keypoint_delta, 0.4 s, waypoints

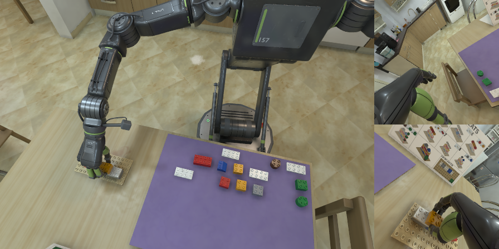R -285 684 262, 0 100 -2, -25 -2 -97, 25, tips 16 28 124, 23 68 125, 5 68 124, -11 43 56, -22 42 51. L 547 433 241, 0 100 0, 11 0 99, 96, tips 15 12 123, 21 -106 124, 4 -106 125, -13 -107 122, -28 -104 102. Base. Camera 738, -1 85 53, 100 1 0

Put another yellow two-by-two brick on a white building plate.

R502514499496500487504500517t503530488i498482495m500484494r500500500l501499501 L500500501500500499500499499 B500501500
